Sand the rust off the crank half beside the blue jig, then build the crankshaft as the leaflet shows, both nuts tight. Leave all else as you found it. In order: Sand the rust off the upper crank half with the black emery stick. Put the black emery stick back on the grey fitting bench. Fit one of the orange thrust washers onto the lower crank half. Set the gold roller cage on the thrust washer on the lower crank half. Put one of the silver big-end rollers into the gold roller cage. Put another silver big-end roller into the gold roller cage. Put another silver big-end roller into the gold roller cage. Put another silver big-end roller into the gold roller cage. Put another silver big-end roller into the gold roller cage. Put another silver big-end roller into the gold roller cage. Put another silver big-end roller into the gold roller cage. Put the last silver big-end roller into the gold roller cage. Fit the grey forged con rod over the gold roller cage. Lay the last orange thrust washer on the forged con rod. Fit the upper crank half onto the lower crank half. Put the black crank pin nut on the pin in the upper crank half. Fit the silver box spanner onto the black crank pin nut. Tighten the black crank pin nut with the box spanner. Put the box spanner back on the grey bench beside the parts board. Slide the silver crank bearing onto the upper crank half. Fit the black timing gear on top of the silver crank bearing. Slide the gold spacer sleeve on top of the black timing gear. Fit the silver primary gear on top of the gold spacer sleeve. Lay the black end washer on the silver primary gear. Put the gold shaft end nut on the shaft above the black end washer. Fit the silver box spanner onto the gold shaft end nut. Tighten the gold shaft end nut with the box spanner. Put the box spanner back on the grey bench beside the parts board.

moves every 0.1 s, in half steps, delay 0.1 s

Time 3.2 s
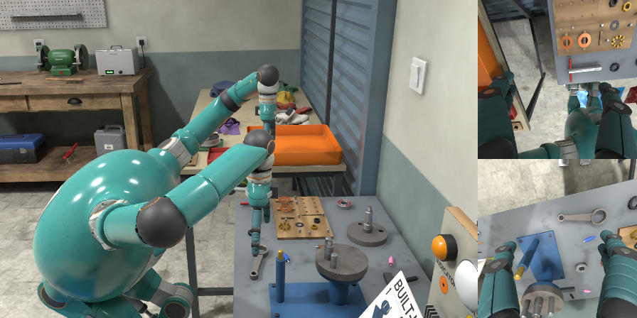C523 R510648475500600499515501599126t500425646i512574647m488574647e464606419 L521631591501600500485501401126t500575645i512426647m488426647e488608646

hold
R500496500 L500496500
R500486500e506500498 L498486500e494482500
R498474500e508494499 L498474500e492468501
R498464500e504482500 L498462500e492460499
R498456500e504476502 L498456500500500498500e494460498
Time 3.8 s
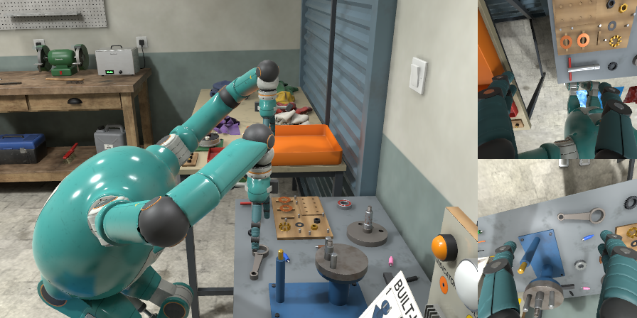C523 R509643475500600499515501599126t500425646i512574647m488574647e465605419 L521627591501600500485500401126t500575645i512426647m488426647e487604646

R500446500e506472504 L500446500e496456494
R500448500500500498500e504468504 L500448500e496454494
R500456500e500466504 L500456500e496456498
R500456500e500464504 L500458500e496456498
R500456500e502464506 L502456500e494456498
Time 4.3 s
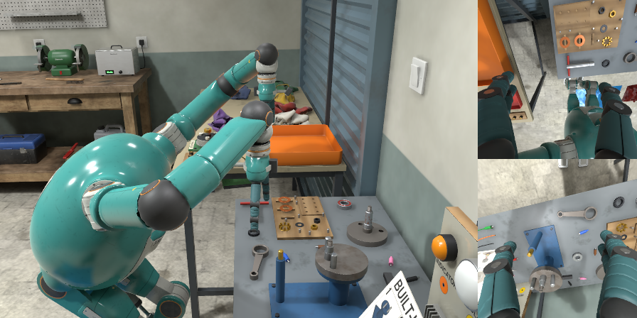C523 R509630475501600499515501599126t500425646i512574647m488574647e465597420 L520613591501600501485501401126t500575645i512426647m488426647e485592645

R500460500e500466504 L500460500e494458498
R500462500e500466504 L500462500e496460498
R500460500e500464504 L500458500e496460498
R500458500e500464504 L500458500e496458498
R500458500e500464504 L500458500e496458498
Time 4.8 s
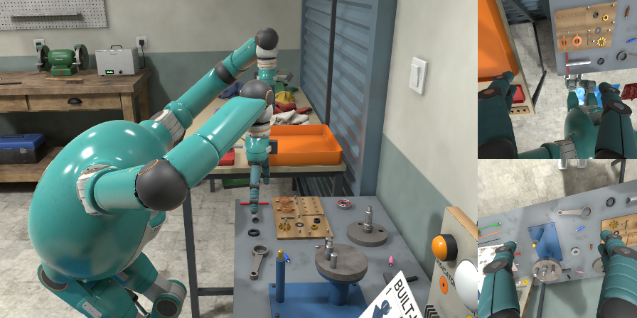C523 R509618475501600499515501599126t500425646i512574647m488574647e465587421 L520602591502600500485501401126t500575645i512426647m488426647e484581644

R500456500e500462506 L500458500e496456498
R500458500e498462506 L500458500e496456498
R500458500e498462506 L500458500e496458498
R502462500e500464506 L502460500e496460498
R502470500e498468504 L502470500e496462500
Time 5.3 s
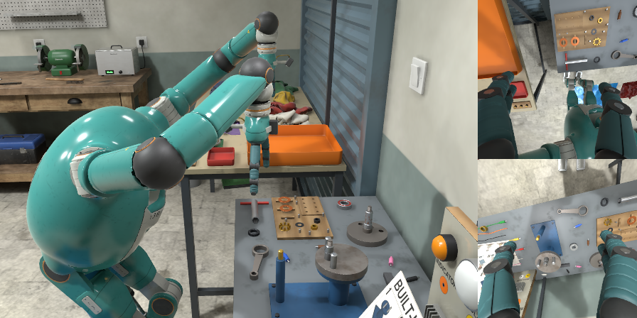C523 R509606475501600499515500599126t500425646i512574647m488574647e465577422 L520590591501600500485501401126t500575645i512426647m488426647e483569644

R502484500500500502500e498476502 L502484498e496470502
Re502494500 L502496498500500502500e498486500
R500504498 L502502500
R500502498
hold
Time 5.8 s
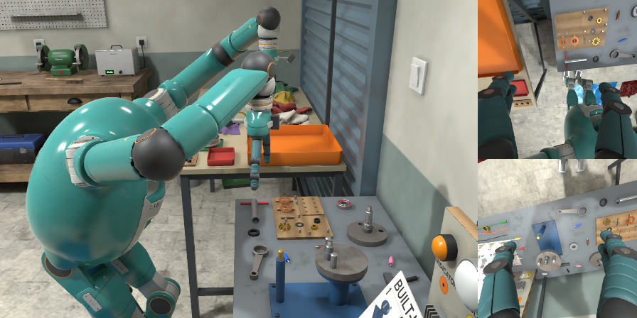C523 R510604475500600499515501599126t500425646i512574647m488574647e465573423 L521588590500600501485501401126t500575645i512426647m488426647e483563643

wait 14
L500500500
hold
hold
B502500506
B505500519
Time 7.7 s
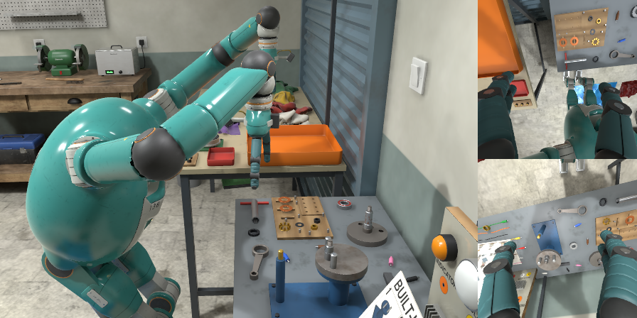C523 R510604475500600499515501599126t500425646i512574647m488574647e465573423 L521587591501600500485501401126t500575645i512426647m488426647e482563643

B509501533
B513501546
R502500502 B516501557
B518502565
B520502570
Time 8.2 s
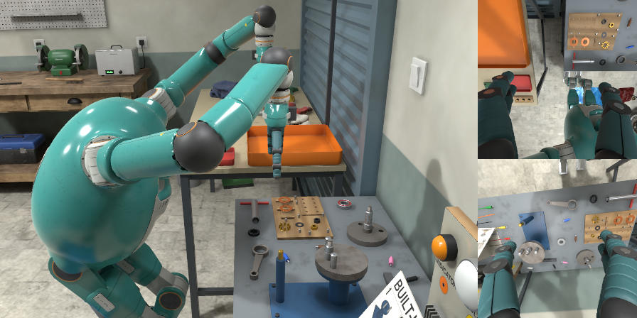C523 R523604490500600499501501600126t500425646i512574647m488574647e485573432 L518587606501600501499501400126t500575645i512426647m488426647e473563653

B521502573
B520502573
B519502570
B517502563
B515501554
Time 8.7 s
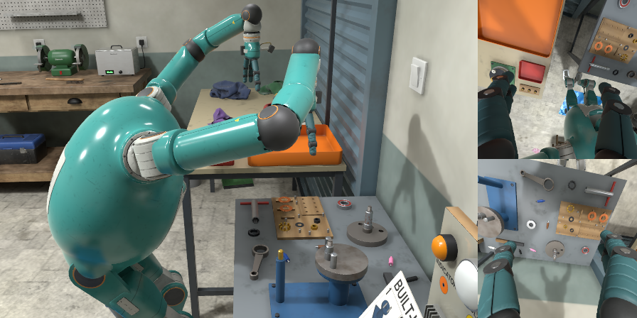C523 R542604525500600499474501597126t500425646i512574647m488574647e522573459 L507587635500600501526500403126t500575645i512426647m488426647e450563669

B512501543
B509501531
B505500516
hold
hold
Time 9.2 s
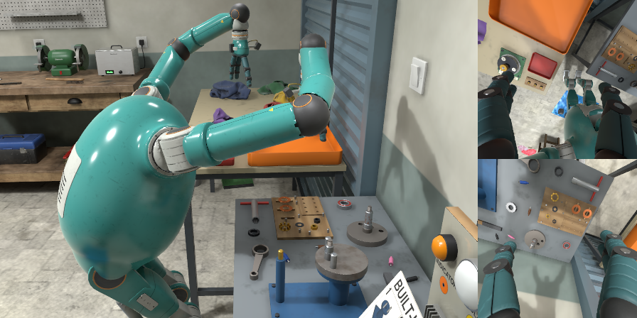C523 R549604546500600499460501592126t500425646i512574647m488574647e538573477 L498587650500600501539500408126t500575645i512426647m488426647e437563675

hold
hold
hold
hold
hold
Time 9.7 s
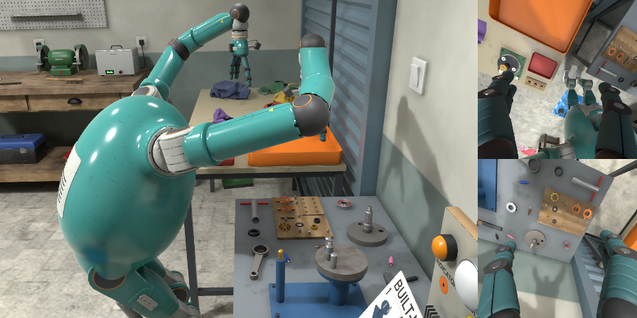C523 R549604545500600499461501592126t500425646i512574647m488574647e538573477 L498587650500600501539501408126t500575645i512426647m488426647e437563674

R488472505500494500500t500504500i500496500m500496500e492474505 L487510513e477502506
R473442510500490500500t500512500i500488500m500488500e481446509 L472524530e455506513
R461414511500484500500e467422512 L457534545e439516517
R455398507500478500500t500510499i500489499m500489499e457412511 L448542554e430526521
R465390487500472500500t500507499i500490499m500490499e452420500 L446544556
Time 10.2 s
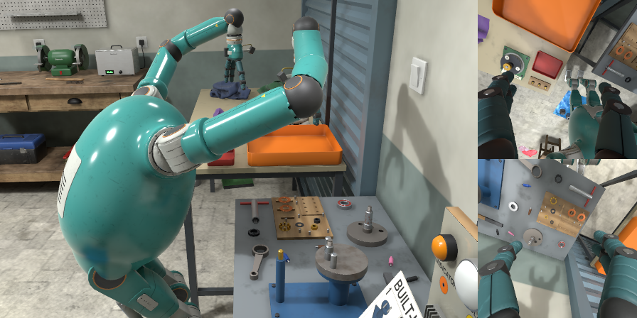C523 R543590547500600499452501588109t500436646i512562647m488562647e534563479 L491593657500600501539501408126t500575645i512426647m488426647e429565677

R481398462500470500500t500506500i500489500m500489500e457440487 L446544556
R507430428500468500500t500506500i500488500m500488500e459464457 L448546556
R531462406500466500500t500506500i500487498m500487498e457478433 L448542556
R548496395500464500500t500507500i500488494m500488494e467500425 L448544556
R556520398500462500500t500508500i500487488m500487488e479518428 L448544554
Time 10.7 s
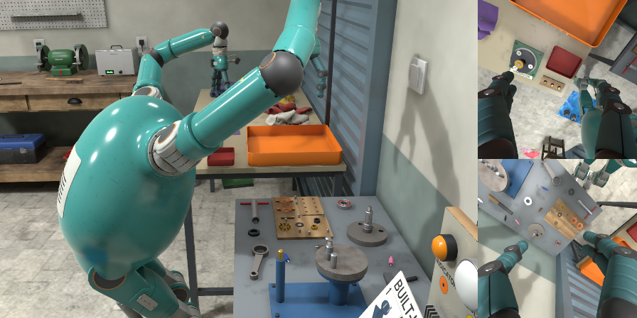C523 R543571531500600500428500570082t500446645i512545646m488545646e522548471 L476605672500600501539500408126t500575645i512426647m488426647e410573680

R559538402500460498500t500509499i500488486m500488486e489532435 L446544556
R561546408500460498500t500509496i500489490m500489490e494542441 L448544556
R559554410498462500500t500510492i500490495m500490495 L448544556
R559558412498462500500t500510488i500497498m500497498 L450542554
R559562414500464498500t500512487i500495499m500495499 L457536545
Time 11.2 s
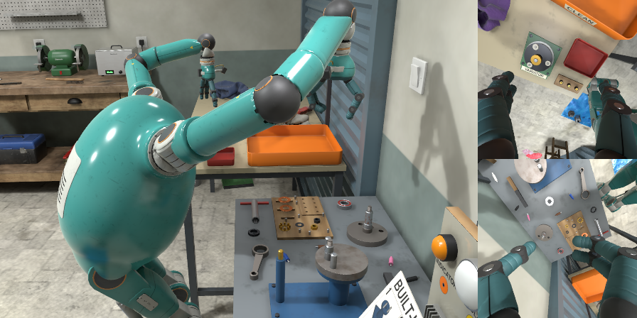C523 R559582505500600500408500540050t500460640i512527631m488527631e519557454 L462617687500600500539500408126t500575645i512426647m488426647e392578678

R558564418500466498500t500510492 L470524532
R558568420498468498500t500508496 L485512517
R556572422498470498500t500506499i500499500m500499500 L496504506
R556574424500474500500t500498503i500496499m500496499
R554576426500478500500t500502500i500500501m500500501
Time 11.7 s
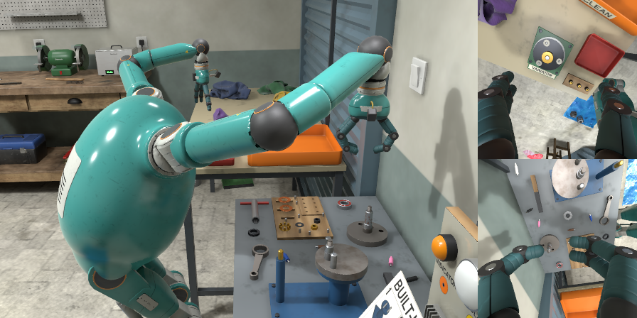C523 R574601483500600500401500511033t500473630i512524630m488524630e517568444 L456622693500600501539501408126t500575645i512426647m488426647e386579675

R552580428498486498500i500501500m500501500
R549584431498492498500e499516492 L500500500500500498500
R547588433t500502499i500501500m500501500e504514498
R545588437
R542594441
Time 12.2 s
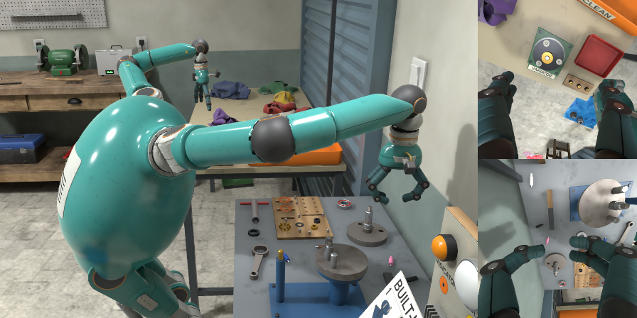C523 R588624463499600500400499501032t500475630i512524630m488524630e517573441 L456622693501600501539500408126t500575645i512426647m488426647e386579675

R538598447
R532604452
R523608462
R510612475
R497610490
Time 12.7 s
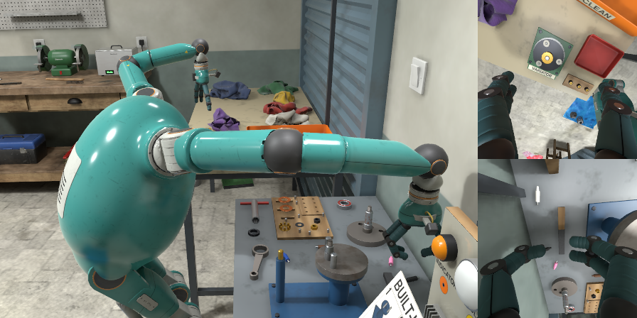C523 R596652451499600500400499501032t500475629i512524631m488524631e523581444 L456622693501600501539500408126t500575645i512426647m488426647e386580675

R486590505e504516498
R483562513500500498500
R489530511 L500500500
R494510502
hold
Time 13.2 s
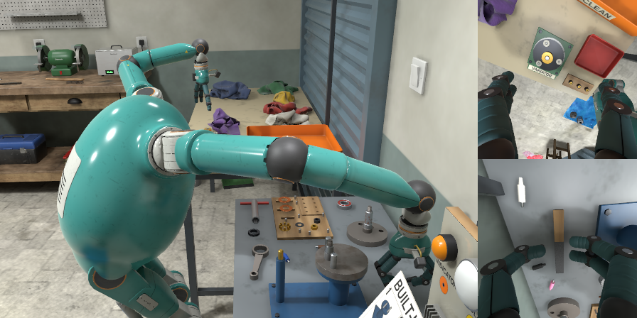C523 R593670452500600500400500501032t500475629i512524631m488524631e524585444 L456622693501600501539500408126t500575645i512426647m488426647e386579675

hold
R498516498
R496536496500502500500
R496548494
R496550494500502500500
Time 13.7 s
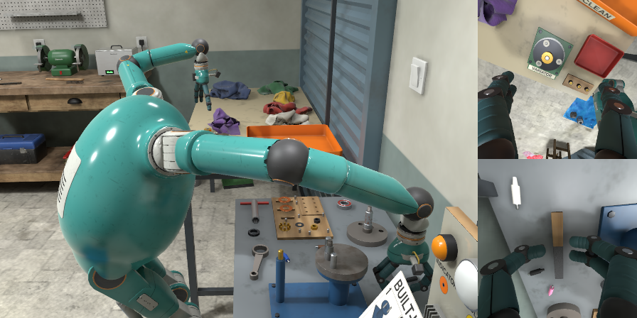C523 R593675451500600500400500502032t500475629i512524631m488524631e524587444 L456622693501600501539500408126t500575645i512426647m488426647e386579675

R496542496
R498530498
R500520500
R502514500
R502508500
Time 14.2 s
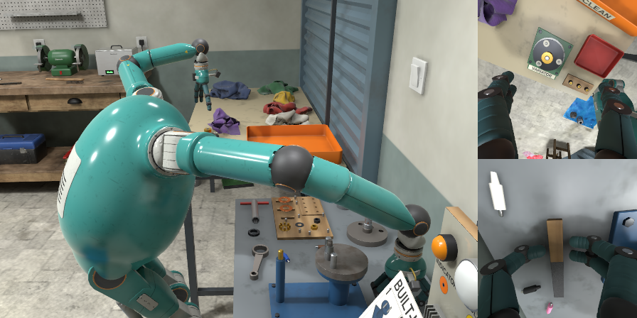C523 R592684450500600500400500503032t500475629i512524631m488524631e526591445 L456622693501600501539500408126t500575645i512426647m488426647e386579675

hold
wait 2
Rt500505500i500495500m500495500
hold
Ri500495500m500495500
Rt500503500i500495500m500495500
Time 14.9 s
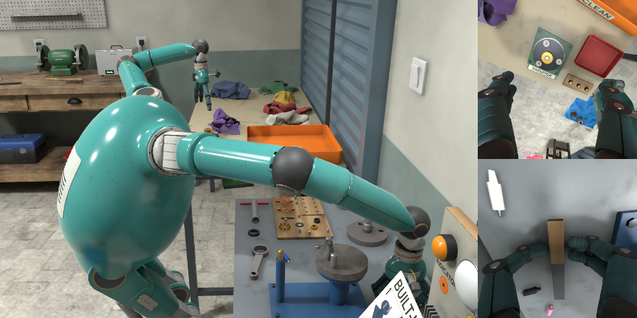C523 R592685450500600500400500503026t500478629i512521631m488521631e526591445 L456622693501600501539500408126t500575645i512426647m488426647e386579675

Ri500495500m500495500
Rt500502500i500495500m500495500
Rt500503500i500495500m500495500
Rt500499500i500499500m500499500
Rt500506496i500495497m500495497
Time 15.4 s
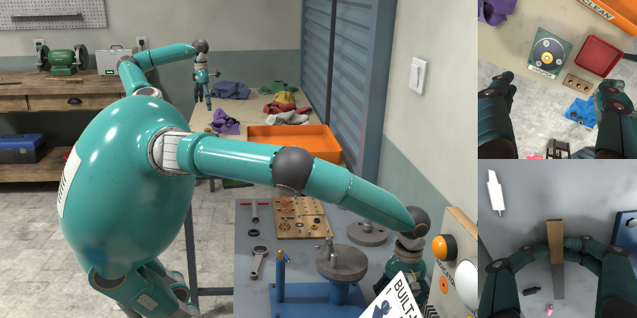C523 R592685450500600500400500503017t500481630i512515631m488515631e526591445 L456622693501600501539500408126t500575645i512426647m488426647e386579675

Rt500513492i500490494m500490494
Rt500518489i500486492m500486492
Rt500516491i500487493m500487493
Rt500517491i500485493m500485493
Rt500517490
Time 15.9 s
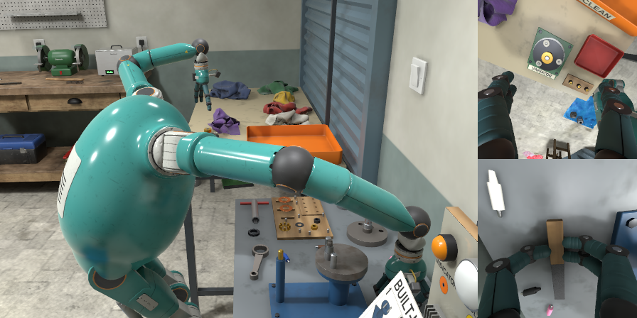C523 R592685450500600500400500503014t500483629i512514630m488514630e526591445 L456622693501600501539500408126t500575645i512426647m488426647e386579675

Rm500485492
Ri500485492
hold
R500492500
R500480500
R500452504500490500500
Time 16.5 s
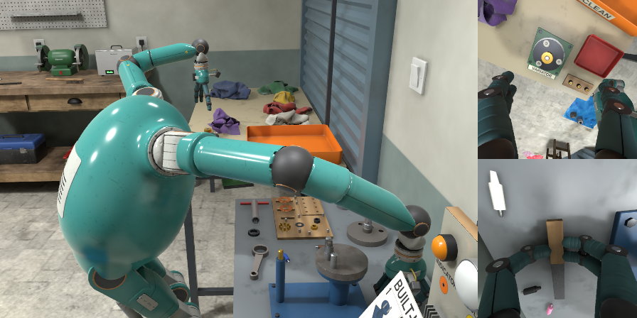C523 R592683450500600500400500503014t500483629i512514631m488514630e526591445 L456622693501600501539500408126t500575645i512426647m488426647e386579675

R499414508500470500500
R497392516498452502500
R496388526498440502500
R495394536500432502500
R493404546500428502500e492470501
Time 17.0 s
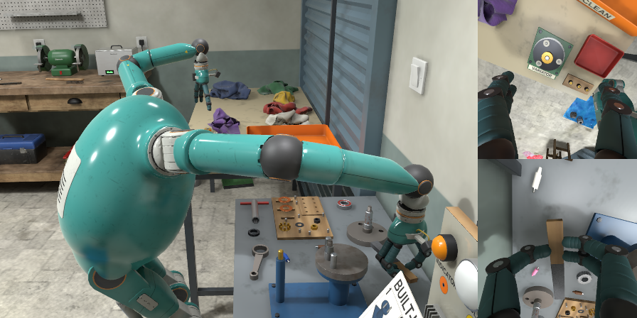C523 R592659455500600499407499464014t500483629i512514631m488514630e521583442 L456622693501600501539500408126t500575645i512426647m488426647e386579675

R492418558500428502500
R491430566498428502500
R491446573498426502500
R490460579500426502500
R490474581500428502500
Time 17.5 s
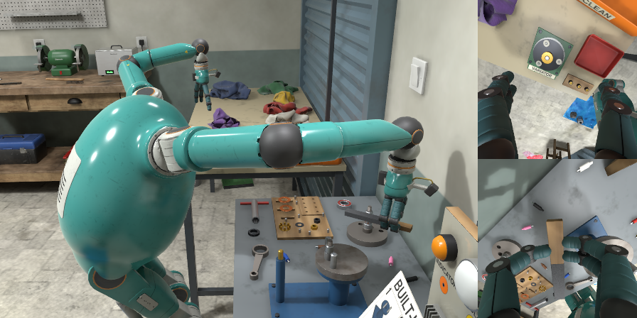C523 R589639472499600498451498413014t500483629i512514631m488514630e521577443 L456622693501600501539500408126t500575645i512426647m488426647e386579675

R488484583498428502500
R488494585498428500500e520490530
R488500585500428500500e520488532
R488506583500426500500
R490514583498426500500
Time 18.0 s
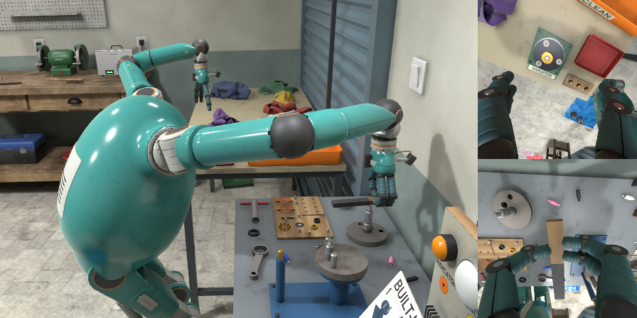C523 R586636494500600496517496402014t500483629i512514631m488514630e526575451 L456622693501600501539500408126t500575645i512426647m488426647e386579675

R488522583498428500500
R488524585500428500500
R488528585500428498500
R487534587500428498500e525502548
R487542589500428498500e528510554
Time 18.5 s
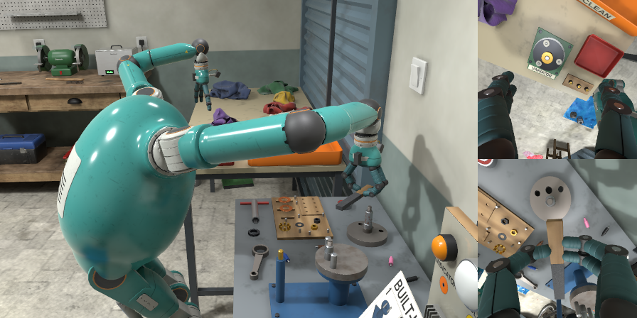C523 R583643517504600496576494435014t500483629i512514631m488514630e533576461 L456622693501600501539500408126t500575645i512426647m488426647e386579675

R487546593500426498500e528518556
R487556595500430498500e529526562
R487560595500436498500e529528568
R488558583500446498500
R492550560500462498500
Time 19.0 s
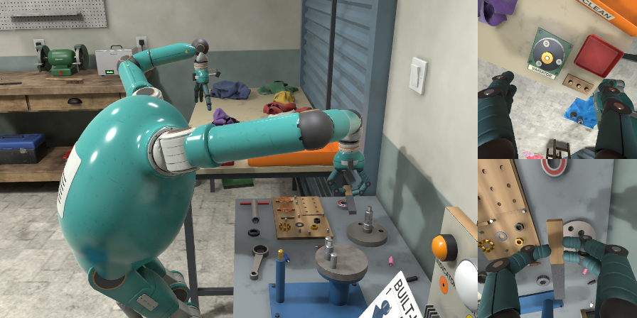C523 R580658543507600499600493494014t500483629i512514631m488514630e541581478 L456622693501600501539500408126t500575645i512426647m488426647e386579675

R495532536500480500500
R497514514500492500500
R500502504
hold
hold
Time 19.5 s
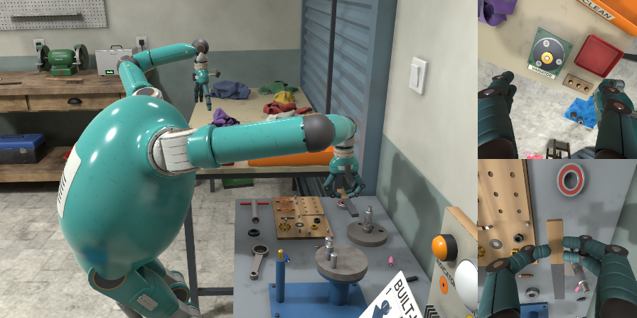C523 R579663550507600500599493508014t500483629i512514631m488514630e543586485 L456622693501600501539500408126t500575645i512426647m488426647e386579675

R509508487500504502500
R520518473500508502500
R529528462500512504500
R533530458500514506500
R529526464498512504500
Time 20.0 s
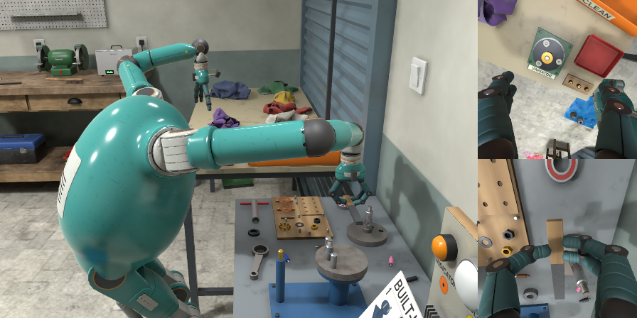C523 R584668544505600499600495502014t500483629i512514631m488514630e543588483 L456622693501600501539500408126t500575645i512426647m488426647e386579675

R522518474498508502500
R521510486
R520502499500500500500
R508488525500488500500
R494476548500476500500
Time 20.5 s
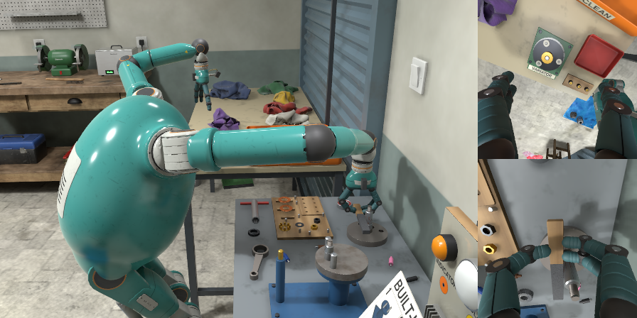C523 R589671539502600498600498498014t500482629i512514631m488513630e544592483 L456622693501600501539500408126t500575645i512426647m488426647e386579675

R484470559500468498500e501482534
R478474551500466498500
R482492505500468500500
R489514457500468500500
R501526432500466500500
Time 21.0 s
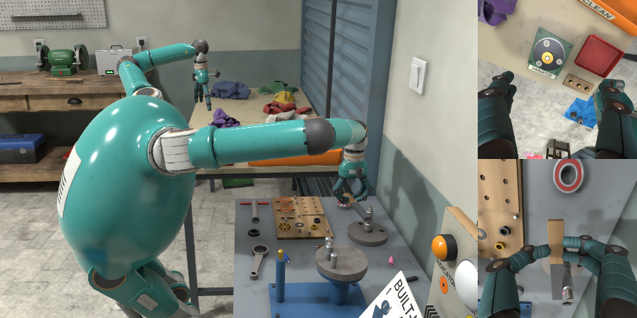C523 R585667547503600499597497525014t500483629i512514631m488513630e544589488 L456622693501600501539500408126t500575645i512426647m488426647e386579675

R505524436500466500500
R490504477500468500500
R470484522500468500500
R457472541500468500500
R457474533500468500500
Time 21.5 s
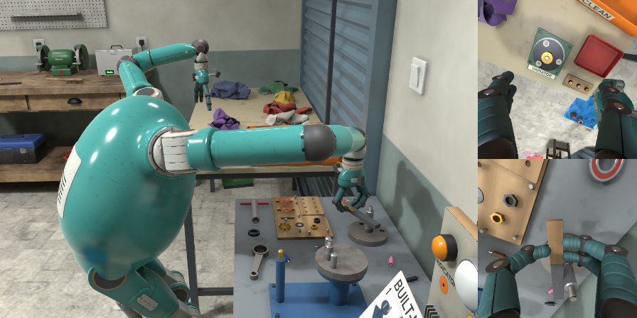C523 R581668541503600500585497552014t500483629i512514631m488514630e542589479 L456622693501600501539500408126t500575645i512426647m488426647e386579675

R482496493500468500500
R511518455500468500500
R531528438500470500500e493510465
R530524444500470500500e492504471
R500504476500468500500
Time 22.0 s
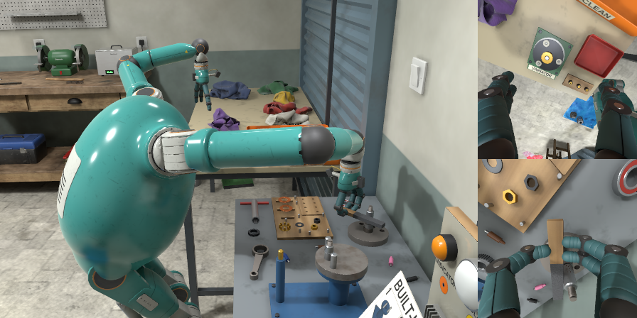C523 R580670534503600501567497574014t500483629i512514631m488514630e541589474 L456621693501600501539500408126t500575645i512426647m488426647e386579675

R464484505500468500500t500517490i500485491
R445472516500468500500
R445474512500472500500e493494483
R467486506500482500500e496526478
R490496501e501534488
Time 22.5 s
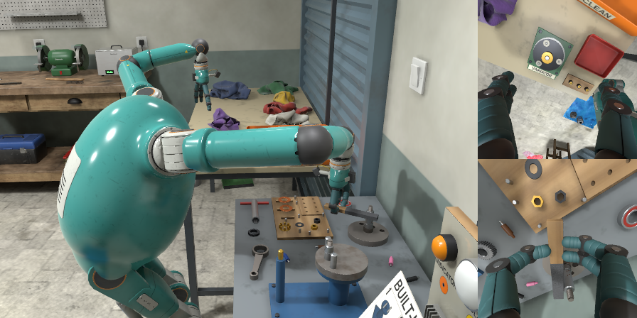C523 R570665535503600502544497590014t500483629i512514631m488514630e539587468 L456622693501600501539500408126t500575645i512426647m488426647e386579675

hold
hold
R500500500
hold
hold
R496494498500510500500
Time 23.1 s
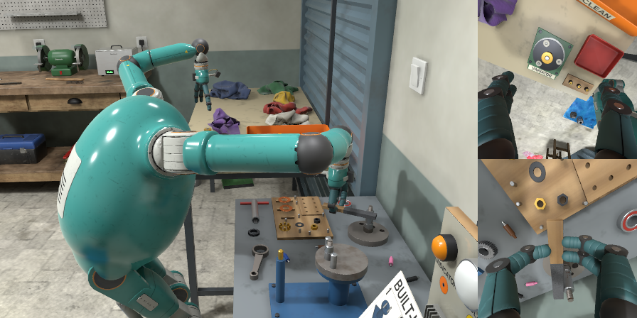C523 R570665535503600502543497590014t500483629i512514631m488514630e539591467 L456622693501600501539500408126t500575645i512426647m488426647e386579675

R494484496500522502500
R500462506500520502500
R510448521498512502500
R531462546487506507500
R543488567477502514500
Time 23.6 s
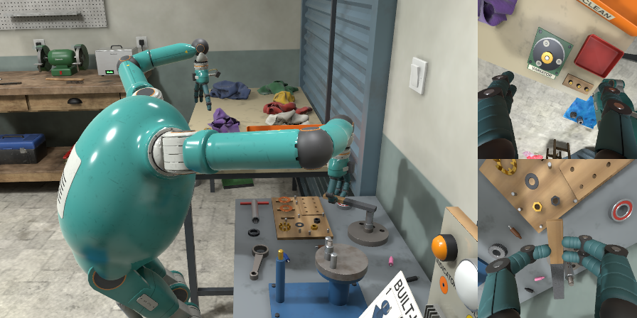C523 R571657537501600500555499583014t500483629i512514631m488514630e539589468 L456621693501600501539500408126t500575645i512426647m488426647e386579675

R538512561481500513500
R523526538
R507536511498498498500
R496542496500496498500
R489532487
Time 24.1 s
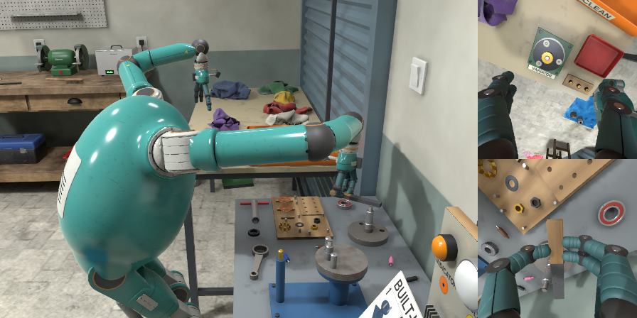C523 R578662547495599489554512583014t500483629i512514631m488514630e545593489 L456622693501600501539500408126t500575645i512426647m488426647e386579675

R489516483
R516514479500510498500
R546524477500522500500
R562530473500528500500
R560528472500530500500
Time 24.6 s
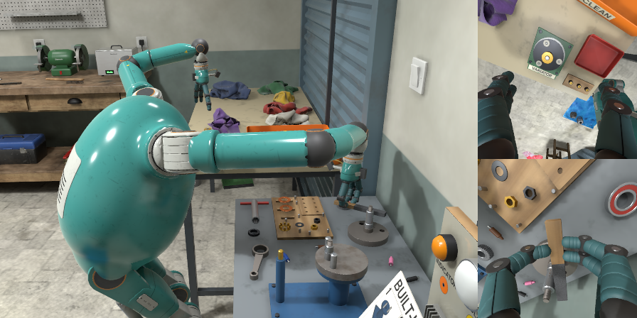C523 R582668543494599490561511578014t500483629i512514631m488515631e545596487 L456622693501600501539500408126t500575645i512426647m488426647e386579675

R528508496500530500500
R490486527500528500500
R474472548500528500500e500480526
R478472553500530500500
R504492520500530500500
